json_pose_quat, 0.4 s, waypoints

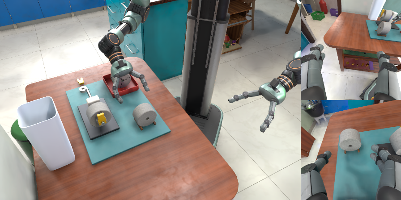R 486 -158 103, 48 66 -57, 75 -65 -12, 98, tips 0 -58 146, 12 57 147, -12 57 147. L 448 275 119, 70 -56 -44, -61 -79 5, 126, tips 0 75 145, 12 -74 147, -12 -74 147. Base. Camera 1097 188 731, -66 -29 -69, -38 92 -3
{"right": {"position": [0.486, -0.158, 0.103], "rotation": [0.238, -0.818, -0.343, -0.395], "gripper": 0.098, "thumb": [0.000, -0.058, 0.146], "index": [0.012, 0.057, 0.147], "middle": [-0.012, 0.057, 0.147]}, "left": {"position": [0.448, 0.275, 0.119], "rotation": [0.188, 0.807, -0.260, 0.497], "gripper": 0.126, "thumb": [0.000, 0.075, 0.145], "index": [0.012, -0.074, 0.147], "middle": [-0.012, -0.074, 0.147]}, "base": [0.000, 0.000, 0.000]}

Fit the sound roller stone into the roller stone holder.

{"right": {"position": [0.532, -0.096, 0.055], "rotation": [0.244, -0.816, -0.342, -0.397], "gripper": 0.099, "thumb": [0.000, -0.059, 0.145], "index": [0.012, 0.058, 0.147], "middle": [-0.012, 0.058, 0.147]}, "left": {"rotation": [0.188, 0.806, -0.260, 0.497]}}
